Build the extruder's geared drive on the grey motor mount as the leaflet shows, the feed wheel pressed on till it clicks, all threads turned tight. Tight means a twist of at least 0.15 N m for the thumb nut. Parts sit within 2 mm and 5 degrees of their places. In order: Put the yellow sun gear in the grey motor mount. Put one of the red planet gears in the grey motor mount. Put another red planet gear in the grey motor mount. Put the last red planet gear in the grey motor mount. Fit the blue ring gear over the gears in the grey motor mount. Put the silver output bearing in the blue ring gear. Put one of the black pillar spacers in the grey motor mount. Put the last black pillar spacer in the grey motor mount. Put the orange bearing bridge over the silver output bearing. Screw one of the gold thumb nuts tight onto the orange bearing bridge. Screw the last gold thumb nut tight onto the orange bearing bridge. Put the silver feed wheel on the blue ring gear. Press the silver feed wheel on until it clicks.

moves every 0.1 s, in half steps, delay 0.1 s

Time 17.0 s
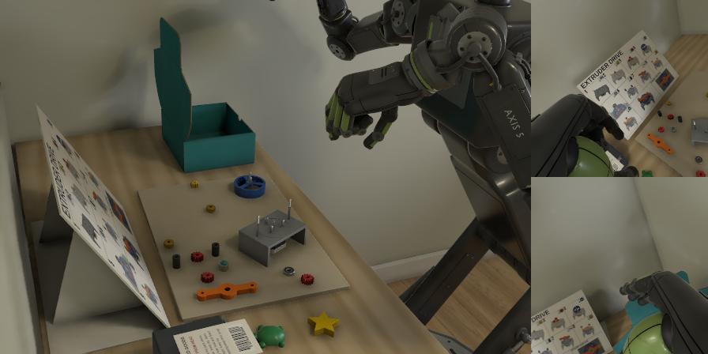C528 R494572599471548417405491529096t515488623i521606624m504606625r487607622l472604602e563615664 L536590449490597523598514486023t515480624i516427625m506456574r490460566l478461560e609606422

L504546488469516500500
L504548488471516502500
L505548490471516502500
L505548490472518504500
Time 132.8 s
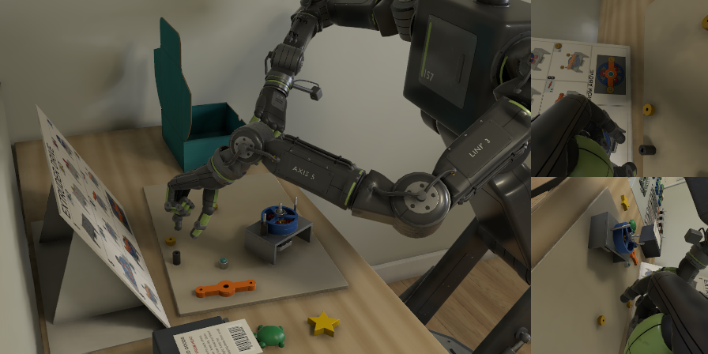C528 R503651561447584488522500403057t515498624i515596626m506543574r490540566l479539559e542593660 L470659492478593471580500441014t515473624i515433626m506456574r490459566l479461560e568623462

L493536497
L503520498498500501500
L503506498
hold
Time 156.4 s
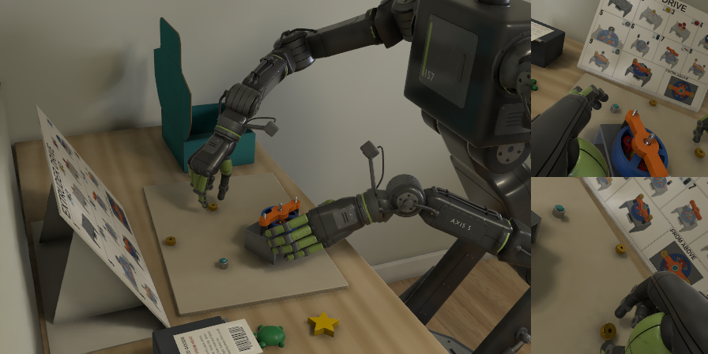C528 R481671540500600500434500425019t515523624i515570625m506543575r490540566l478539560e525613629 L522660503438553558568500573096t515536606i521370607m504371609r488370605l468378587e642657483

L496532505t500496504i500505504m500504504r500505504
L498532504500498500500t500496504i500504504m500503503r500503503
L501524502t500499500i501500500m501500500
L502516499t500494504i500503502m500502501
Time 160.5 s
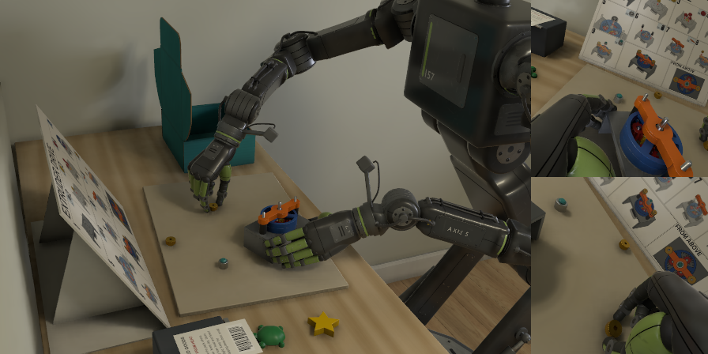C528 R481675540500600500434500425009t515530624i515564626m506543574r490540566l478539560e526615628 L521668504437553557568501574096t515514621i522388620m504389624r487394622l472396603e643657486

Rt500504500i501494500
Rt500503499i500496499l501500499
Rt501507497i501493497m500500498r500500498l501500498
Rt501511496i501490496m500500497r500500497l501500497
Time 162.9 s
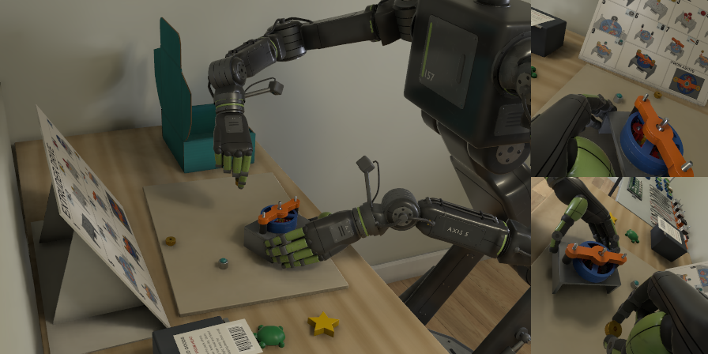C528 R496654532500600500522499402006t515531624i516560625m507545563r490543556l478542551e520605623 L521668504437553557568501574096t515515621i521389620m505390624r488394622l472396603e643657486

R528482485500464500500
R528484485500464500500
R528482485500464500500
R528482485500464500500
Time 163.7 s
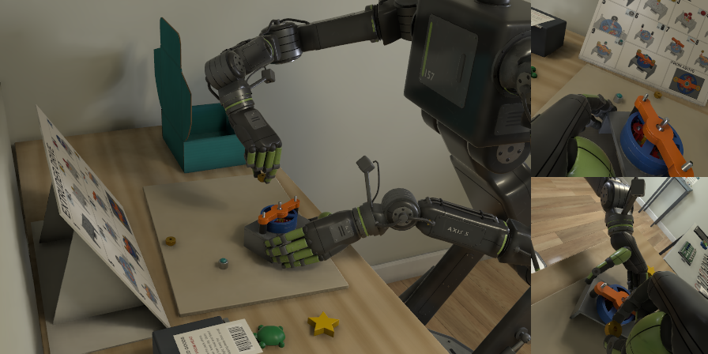C528 R508647526501600500570500429006t515531624i516560625m507545563r490543556l478542551e516603610 L521668504437553557568501574096t515515621i521389620m505390624r488394622l472396603e643657486

R531488485500464500500
R531488485500464500500
R530488484500464500500e494488461
R530490484500464500500
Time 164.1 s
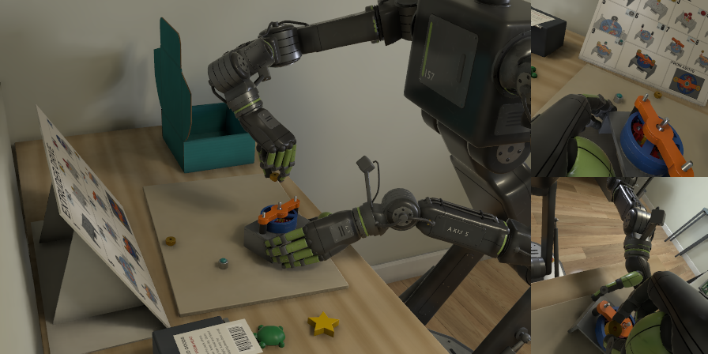C528 R514645522501600500587499450006t516532624i516560625m507545563r490543556l478542551e515602602 L521668504437553557568501574096t515515621i521389620m505390624r488394622l472396603e643657486

R530492484501464502500
R531494482500464500500
R533498484500466500500 Lt499489502i498512504m499512502r502505501
R531506485500466500500
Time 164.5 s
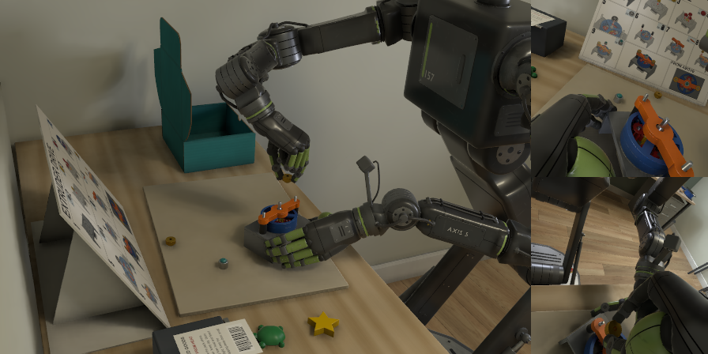C528 R521644518500600500598500479006t516532624i516560625m507545563r490543556l478542551e515601591 L521668504437553557568501574096t515515621i521389620m505390624r488394622l472396603e643657486

R525514487500466500500
R516520492500472500500
R508522497500480500500
R503514501
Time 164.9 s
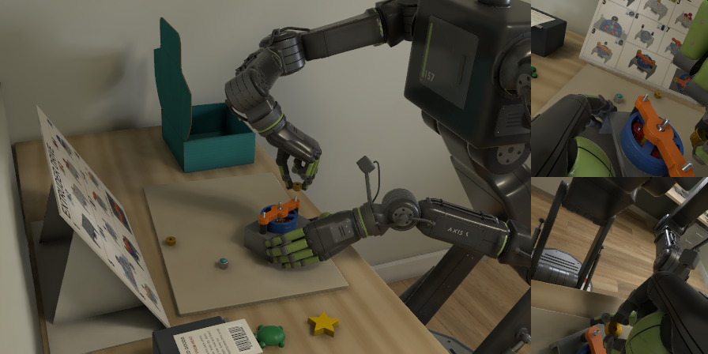C528 R525648516500600500600500499006t516532624i516560625m507545563r490543556l478542551e516602585 L521668504437553557568501574096t515515621i521389621m505390625r488395622l472396603e643657486

hold
hold
hold
hold
hold
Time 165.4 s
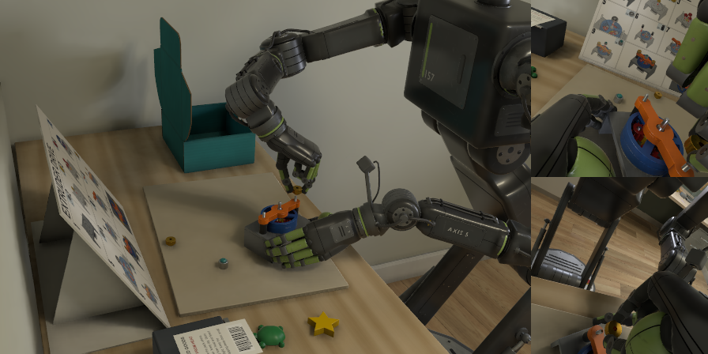C528 R525649517500600500600500501006t516532624i516560625m507545563r490543556l478542551e516602584 L521668504437553557568501574096t515515621i521389621m505390625r488395622l472396603e643657486

hold
R500500507
R499502513
R499504510
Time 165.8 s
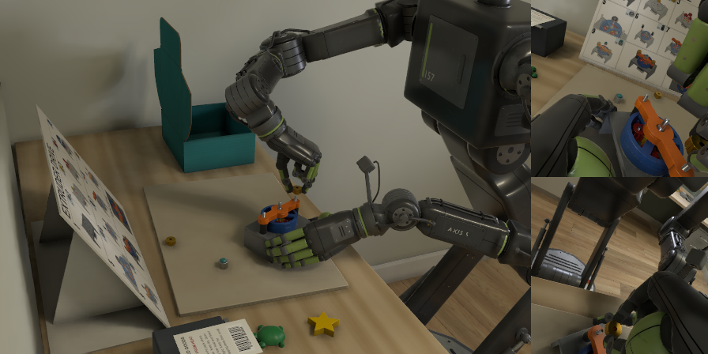C528 R525649517500600500600500501006t516532624i516560625m507545563r490543556l478542551e516602584 L521668504437553557568501574096t516515621i521389621m505390625r488395622l472396603e643657486

R500504504
R503504501
R502506499
R502506499
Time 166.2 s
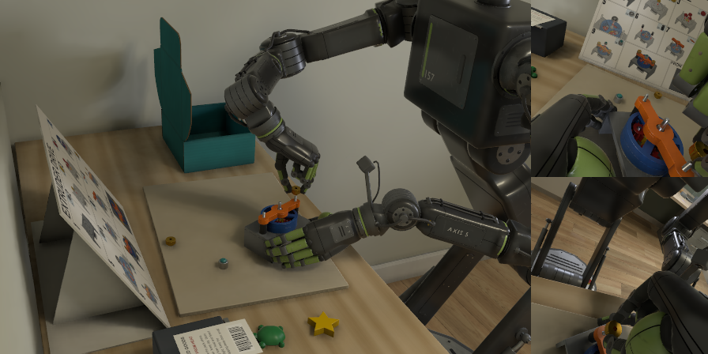C528 R524651518500600500600500501006t516532624i516560625m507545563r490543556l478542551e516603586 L521668504437553557568501574096t516515621i521389621m505390625r488395622l472396603e643657486

R503506501
R503506501e499496498
R501508502
R500506500
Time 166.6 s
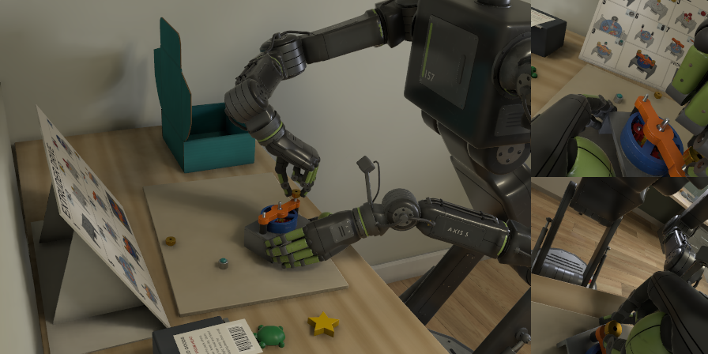C528 R524652518500600500600500501006t516532624i516560625m507545563r490543556l478542551e516604585 L521668504437553557568501574096t516515621i521389621m505390625r488395622l472396603e643657486

R503506501
R503502501
hold
hold
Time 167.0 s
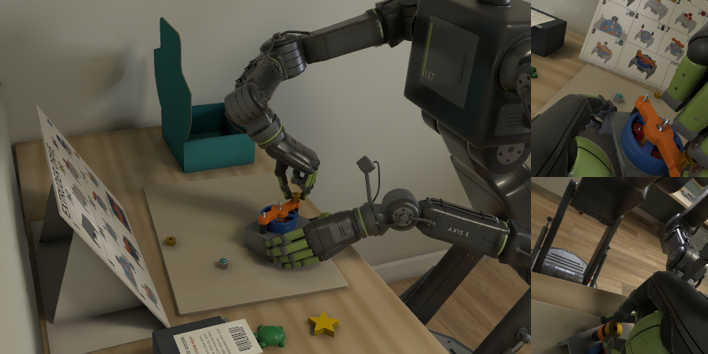C528 R524654518500600500600500501006t516532624i515560625m507545563r490543556l478542551e516604585 L521668504437553557568501574096t516515621i521389621m505390625r488395622l472396603e643657486

R500498500501542502500t501512497i502489497
R498498501501584502500i502488496
R498496504500600500500 Li498513504r501505501
R499496503500596500500e503508588
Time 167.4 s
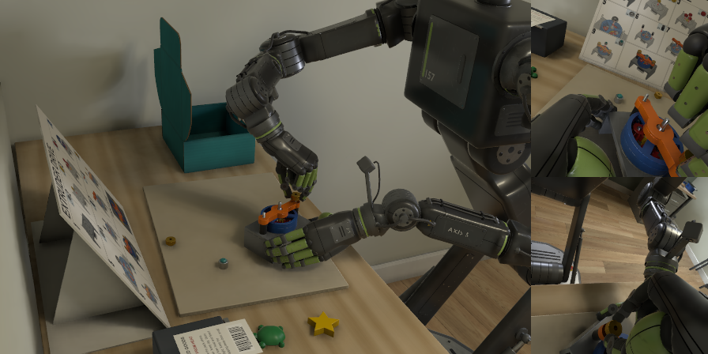C528 R524653518500600501588500453006t515533624i516561626m507545563r490543556l478542551e516607598 L521668504437553557567501574096t516515621i521389621m505390625r488395622l472396603e643657486

R500496500498560501500
R500496500498522501500
R499496498
hold
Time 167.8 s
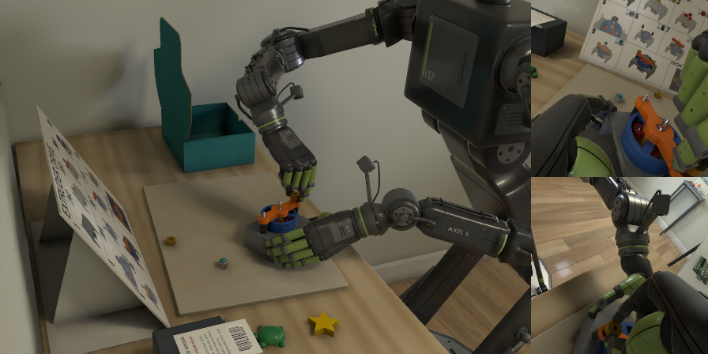C528 R524653518500600500572500431006t515532624i516561625m507545563r490543556l478542551e517607605 L521668504437553557567501574096t516515621i521389621m505390625r488396622l472396603e643657486

hold
hold
R500498500500538500500
R500498500500578500500
R499500503500590500500
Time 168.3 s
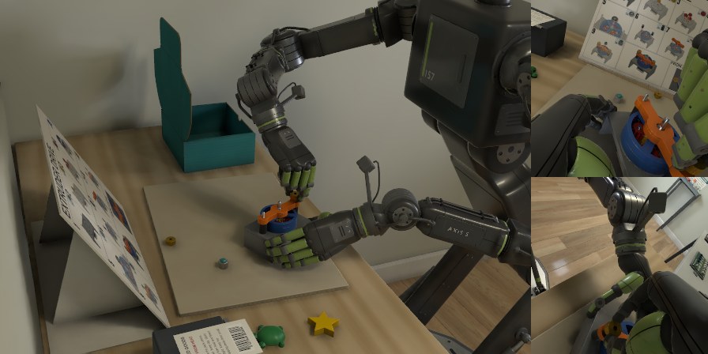C528 R524653518500600500564500424006t515532624i516561625m507545563r490543556l478542551e517607608 L521668504437553557567501574096t517516621i521389621m505390625r488396622l472396603e643657486

R501500502500588500500e513510544
R501500502501590502500e517528527 Lt496488502
R501500502501592502500
R500500500501594502500
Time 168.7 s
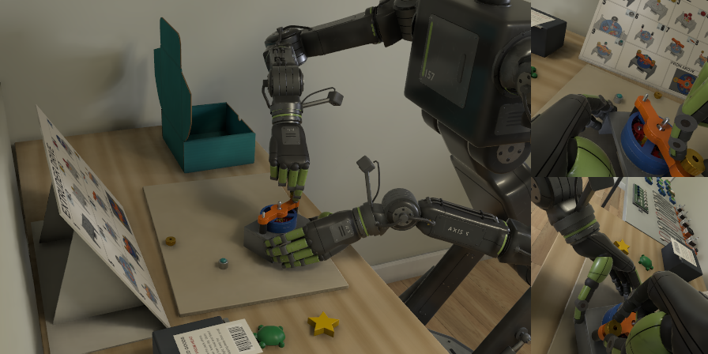C528 R524653518500600500495500400006t516532624i516561625m507545563r490543556l478542551e521612618 L521668504437553557567501574096t516516621i521389621m505390625r488396622l472396603e643657486

R500498500500594500500
R498498501500594500500
R500498500501590502500
R500498500501560502500
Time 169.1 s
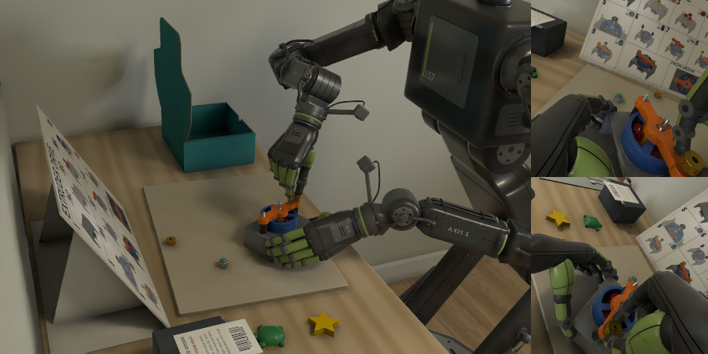C528 R524653519501600500438500421006t516532624i516561625m507545563r490543556l478542551e523618612 L521668504437553557567501574096t515516621i521389621m505390625r488396622l472396603e643657486

hold
R498498501501504502500
hold
hold
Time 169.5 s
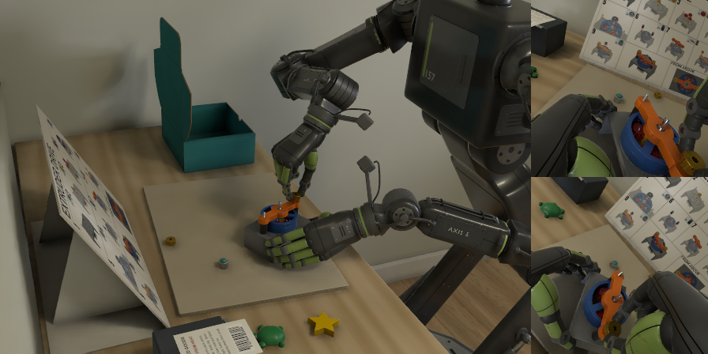C528 R524653519500600500420500441006t516532624i516560625m507545563r490543556l478542551e524622606 L521668504437553557567501574096t515516621i521389621m505390625r488396622l472396603e643657486

R500500500500542500500
R503500501501582502500
R504498500501580502500e518524420
R505498497502560499500e480464442
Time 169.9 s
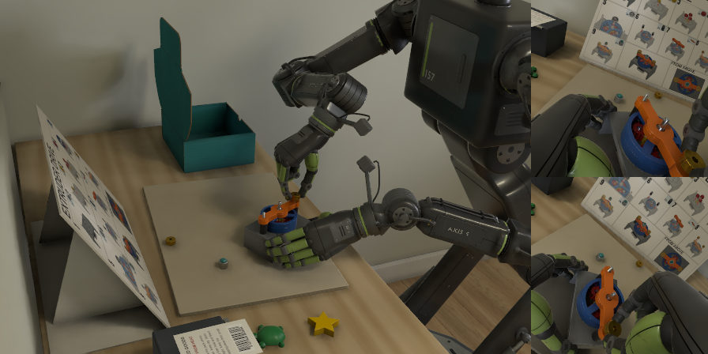C528 R524653518500600499403500475006t516532624i516560625m507545563r490543556l478542551e527626594 L521668504437553557567501574096t515516621i521389621m504390625r488396622l472396603e643657486

R503496498500548500500e448402452
R501496502501548502500e448386452
R501496502500560500500e465384437 Lt499488503i498514504m499511501
R502496499500580500500
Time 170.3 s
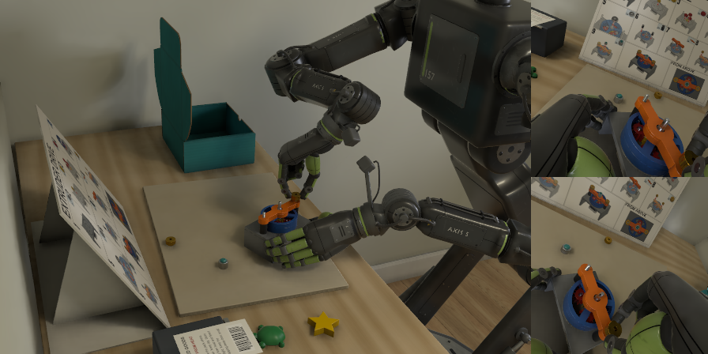C528 R524653518499600500400500508006t515532624i516560625m507545563r490543556l478542551e519611586 L521668504437553557568501574096t515516621i521389621m505390625r488396622l472396603e643657486

R502494499500574500500e498420433
R503494498500540500500
R503496501499512498500
hold
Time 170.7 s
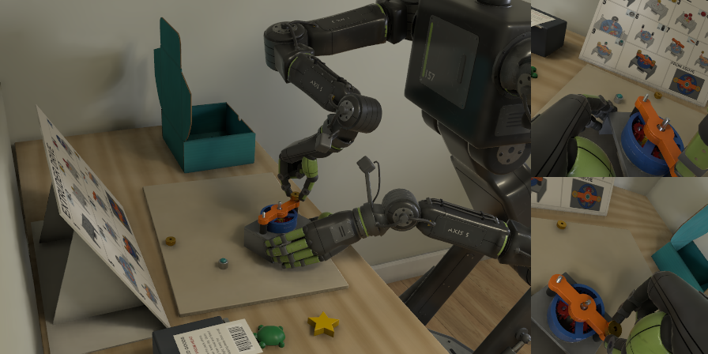C528 R524653518499600500414499551006t515532624i516560625m507545563r490543556l478542551e517594574 L521668504437553557568501574096t516517620i521389621m504390625r488397622l472396603e643657486

hold
Rt502507498i501494498
Rt500501500i500499500
Rt500498500i500502500
Rt500496500i500503500
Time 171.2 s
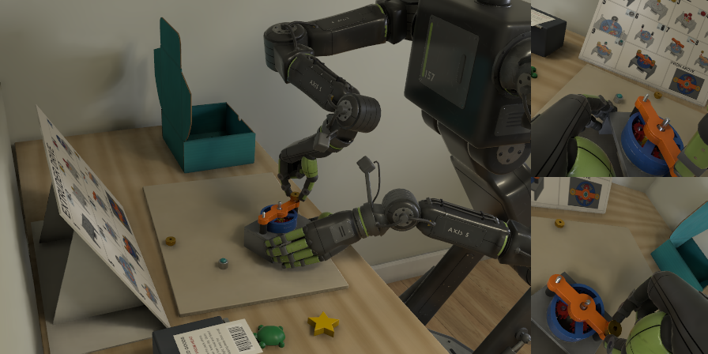C528 R524653519500600500415500552008t515531625i516562626m507545563r490543556l478542551e517595574 L521668504437553557568501574096t515517620i521389621m504390625r488397622l472396603e643657486

Rt500493500i500506500m500500502r500499502l500499501
Rt500495500m500499505r500498504
Rm500499504r500497505l501498505
Rm500499507r500499506l500499504
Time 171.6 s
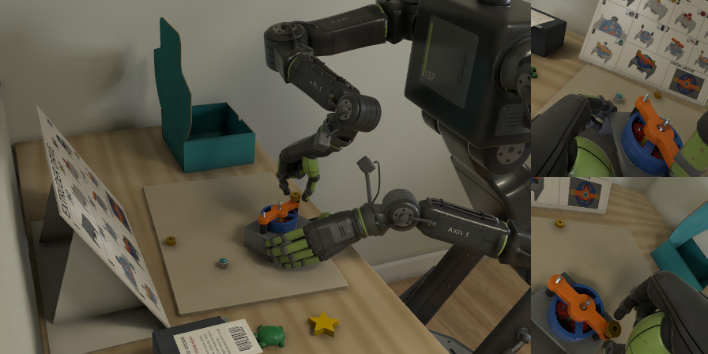C528 R524653519500600500415500552016t515525625i516568626m507544566r490541559l478541552e517595574 L521668504437553557568501574096t515517620i521389621m504390625r488397622l472396603e643657486

Rm500500506l500499503
Rr500500504l500500502
R502496499500480500500r500500502e493468504
R500494500500438500500m500500502r500500502l501500502e482436528
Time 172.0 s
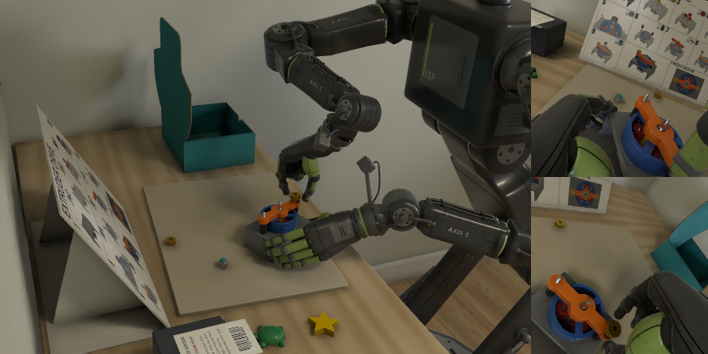C528 R524653518500600500414500550016t515525624i516569626m507544572r490540564l478539557e517595574 L521668504437553557568501574096t515517620i521389621m504390625r488397622l472396603e643657486

R498492501500408500500
R499492503500396500500l500500502
R499492503500394500500
R498496501500394500500l500500501
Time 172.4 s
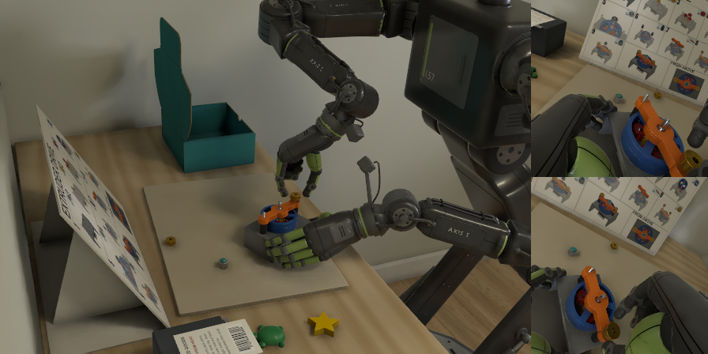C528 R524652518500600500401500484016t515525624i516569626m507543574r490541566l478539559e513583584 L521668504437553557568501574096t515517620i521389621m504390625r488397622l472396603e643657486

R497498499499394498500e497470596
R497498499499394498500e503462588 Le499498498
R500496500497398499500 Lt500487503i498513504m500510501r500503501
R499496498497406499500e508446540
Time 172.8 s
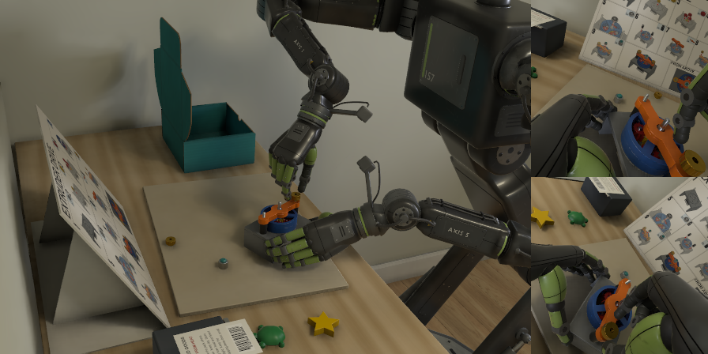C528 R524652519500600501443501418016t515525624i516569626m507543574r490541566l478539559e512576604 L521668504437553557568501574096t515517621i521389621m504390625r488397622l472396603e643658486

R501500497500416500500
R500496496500438500500
R500494496499458498500e511438465
R501496497499468498500
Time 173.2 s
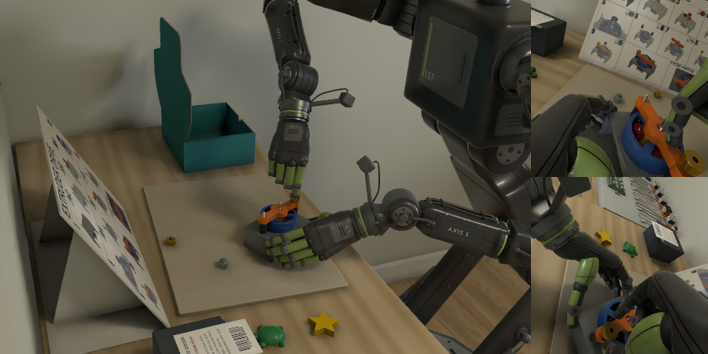C528 R524652519501600501497501400016t515525624i516569626m507543574r490541566l478539559e514560604 L521668504437553557568501574096t516517621i521389621m505390625r487396622l472396603e643657486

R498498497498472501500
R499500498498472501500
R502498499500470500500
R504498502502470499500
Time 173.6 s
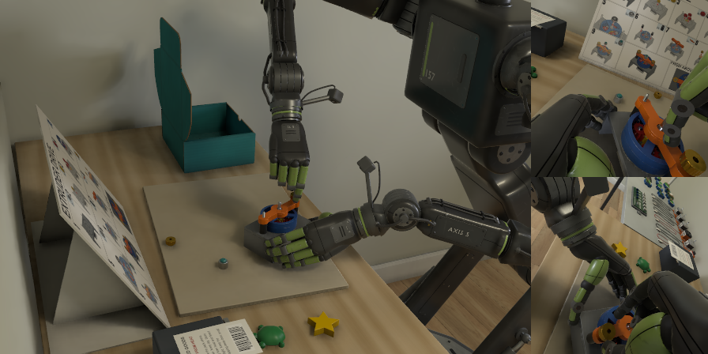C528 R524652518500600500515500401016t515525624i516569626m507543574r490541566l478539559e515557602 L521668504437553557568501574096t516517621i522389621m505390625r488396622l472396603e643657486

R503498501500458500500e489592531
R502500499500438500500e491616523
R501500502500424500500e496610498
R503500501500410500500
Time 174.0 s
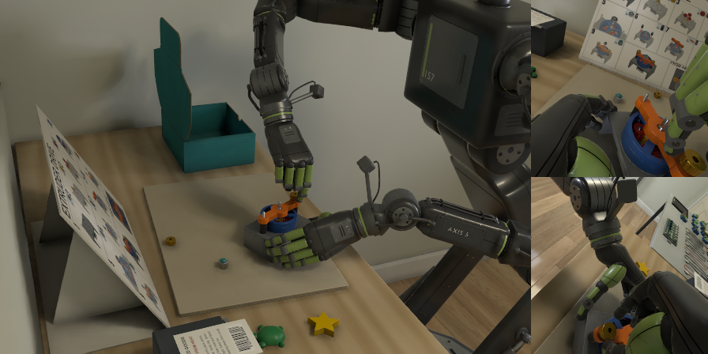C528 R523652518500600500557500418016t515525624i516569626m507543574r490541566l478539559e512583608 L521668504437553557568501574096t516517621i522389621m505390625r487396622l472396603e643657486

R503502498500398500500
R505506497500394500500e502520409
R506506498500398500500
R504502500500432500500
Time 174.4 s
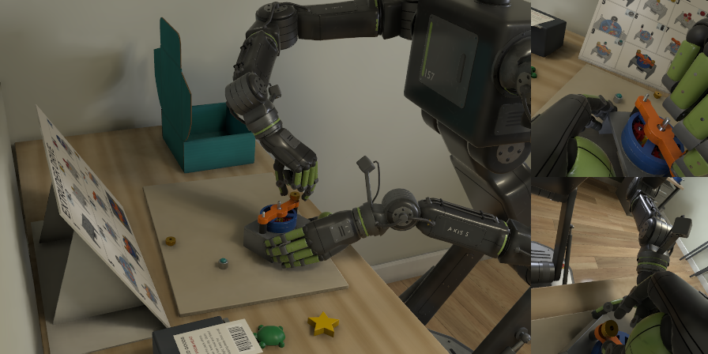C528 R524653518501600500596499471016t515525624i516569626m507543574r490541566l478539559e512589595 L521668504437553557568501574096t516517621i522389621m505390625r488396622l472396603e643657486

R503498501501474502500
hold
hold
hold
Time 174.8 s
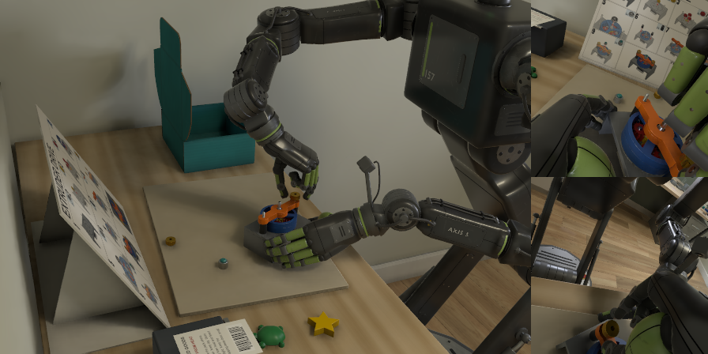C528 R524653518500600500600500491016t515525624i516569626m507543574r490541566l478539559e513590587 L521668504437553557568501574096t516517621i522389621m505390625r487396622l472396603e643657486

hold
R500500500
R499500503
hold
R501500502
Lt498487503r502503501
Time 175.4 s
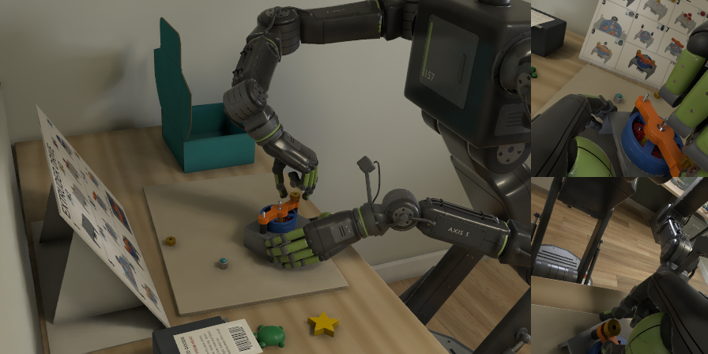C528 R524653518500600500600500491016t515525624i516569626m507543574r490541566l478539559e513590587 L521668504437553557568501574096t516517621i522389621m505390625r488396622l472396603e643657486

hold
Rt501505500i500494500
hold
Rt500505500i500493500
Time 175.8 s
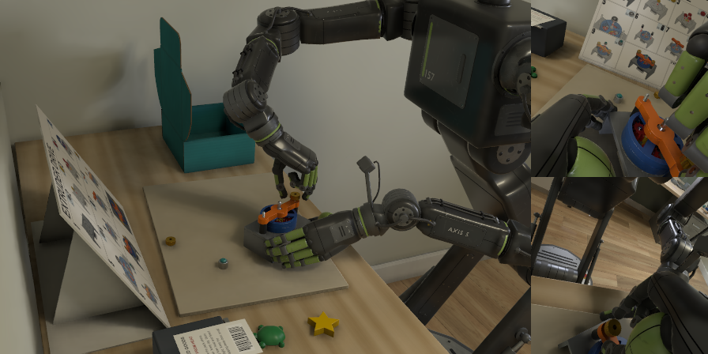C528 R524654518500600500600500491015t515526624i516567626m507543574r490541566l478539559e513590587 L521668504437553557568501574096t516517621i522389621m505390625r488396622l472396603e643657486

Rt500504500i500493500
Rt500504500i500498499
Rt500501500i501495499
Rt500505498i501491497m500500499
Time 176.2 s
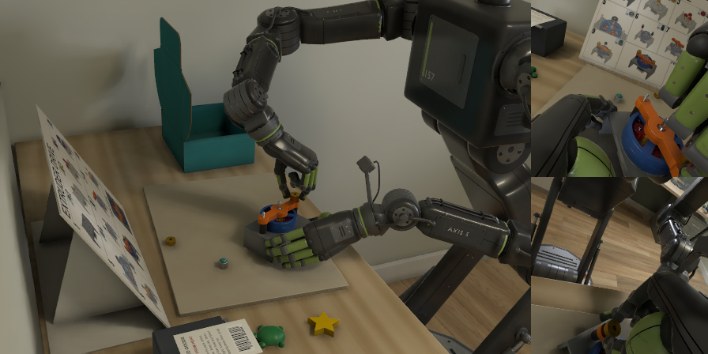C528 R524653518500600500600500491008t515531625i515562627m507543574r490541566l478539559e513590587 L521668504437553557568501574096t516517621i522389621m505390625r488396622l472396603e643657486

Rt501509497i502486496m500500497r500500497l500500497
R500498500500506500500t501512496i502484495l501500497
R500498500500544500500m500500497r500500497e495496541
R499498503500584500500i502486496m500500497r500500497l501501498
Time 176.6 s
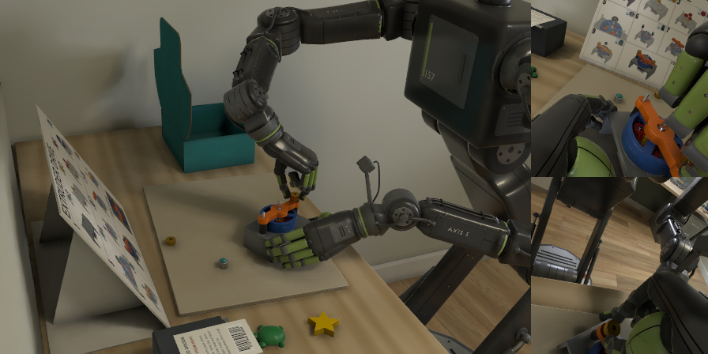C528 R524654518500600501599500490006t515532624i515561626m507544572r490540564l479539557e513590587 L521668504437553557567501574096t516517621i522389621m505390625r488396622l472396603e643657486

R499496506500604500500m500500497l501501498e495480598
R500496504498606501500m500500497r500500497l500500498
R502496503498592501500t503511497m500500497r500500497l500500498
R501496502500578500500e501448539
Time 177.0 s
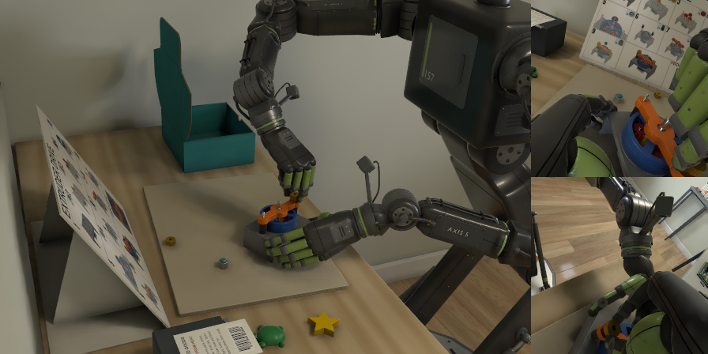C528 R524654518500600501570501428005t514532624i515561626m507544568r490540561l479540555e512586605 L521668504437553557567501574096t516517621i522389621m505390625r488396622l472396603e643657486

R501498502500570500500m500500497r500501497l500501498
R503496501498562501500
R503496501498552501500m500500497l500501498e504434488
R503496501500546500500
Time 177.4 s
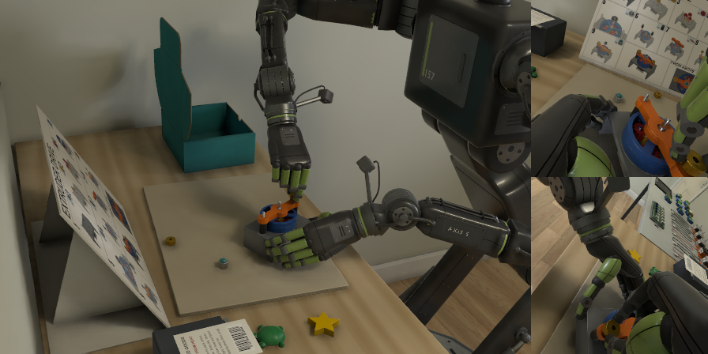C528 R523653519500600500524500403006t515532624i515560626m507544565r490541557l479541552e513575611 L521668504437553557568501574096t516517621i522389621m505390625r488396623l472396603e643657486

R504498500500544500500t502510497i502489496m500501498r499501499l500501499
R504498500500548500500t502506499i501493498
R503498501500560500500t502506499m500500501r500501500l500500501
R503498501500574500500t502507498i501492497r500501501
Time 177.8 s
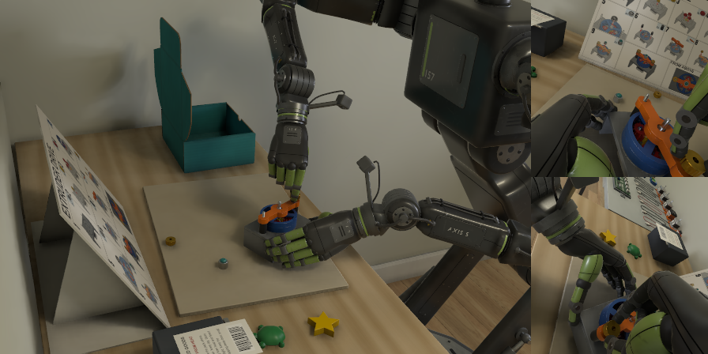C528 R524653519500600500490500400007t514531624i515560626m507545563r490542556l478542551e513571610 L521668504437553557568501574096t515517621i522389621m505390625r488396623l472396603e643657486

R503498501500584500500t503510498i502490497e494552480
R504498500500596500500t503511497i502489496m500501500r500501500
R506498498500604500500t503512497i502488496l500500499
R506498498500608500500t503512496i502487496m500501499r500500499e501540407 Lt500487503r500502501
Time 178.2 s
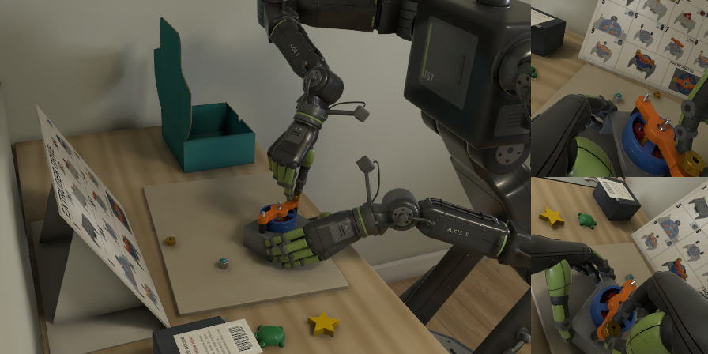C528 R524653519500600500434500425006t514531624i516560626m507545564r490543557l478542552e512583606 L521668505437553557568501574096t515517621i522389621m505390625r488396623l472396603e643658486

R505498497501608502500
R505498497503608501500e513540402
R506500498502608499500e518512401
R506498498502606499500e519472403
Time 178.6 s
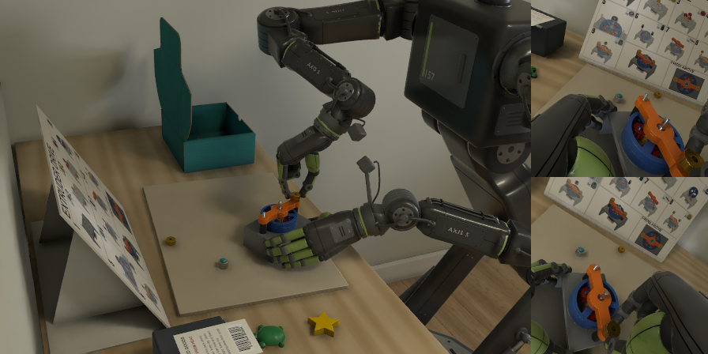C528 R524653519500600499400500495007t514531624i516559626m507545563r490543556l478542551e513591587 L521668504437553557568501574096t516517621i522389621m505390625r488396623l472396603e643657485

R505496497503586501500e517462423
R505496497503546501500t505512497
hold
hold
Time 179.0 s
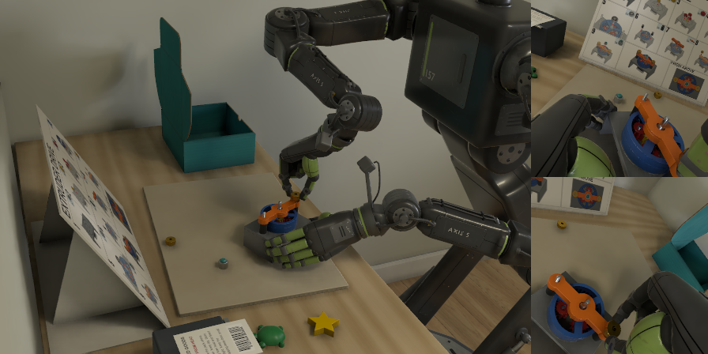C528 R524653519499600500414499551007t514531624i516560626m507545563r490543556l478542551e516587572 L521668504437553557568501573096t516517621i521389621m505390625r488396623l472396603e643657485

hold
Rt503507498i501493498
Rt500501500i500499500
Rt500498500i500502500
